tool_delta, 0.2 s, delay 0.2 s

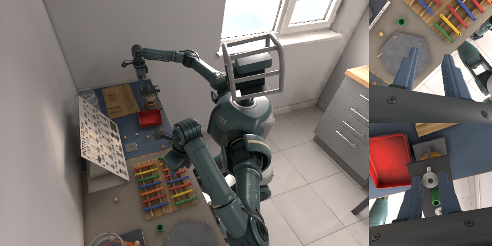R -247 781 1160, -1 100 1, -31 -1 95, 21. L -14 638 447, -13 98 11, 63 0 77, 32. Base. Camera 979, 1 69 72, 100 -2 0

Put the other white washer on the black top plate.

R502499516500500500495 L500500500
